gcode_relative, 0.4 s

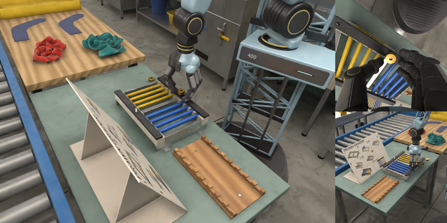R 418 -231 857, 0 0 -100, -20 98 0, 38, tips 0 -32 176, 30 29 178, 0 30 178, -30 29 178. Base. Camera 1130 180 1415, -65 -42 -63, -58 81 5

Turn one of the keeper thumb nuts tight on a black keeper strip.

G91 G1 X0.2 Y1.5 Z-0.4 A0.1 B-0.4 C5.2 S37.1
M100 (thumb) 0.0 0.9 -0.1
M100 (middle) 0.0 -1.9 0.0
M100 (ring) 0.0 -1.5 0.0
